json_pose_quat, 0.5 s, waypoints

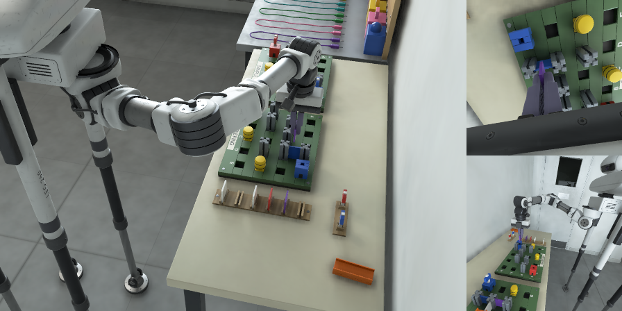R 700 148 955, 0 -1 -100, -100 0 0, 3. Base. Camera 760 -872 1807, -16 71 -69, 98 22 0
{"arm": {"position": [0.700, 0.148, 0.955], "rotation": [0.003, 0.706, -0.708, 0.004], "gripper": 0.003}, "base": [0.000, 0.000, 0.000]}

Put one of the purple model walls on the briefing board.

{"arm": {"position": [0.676, 0.236, 0.938], "rotation": [0.001, 0.703, -0.711, 0.000], "gripper": 0.000}}
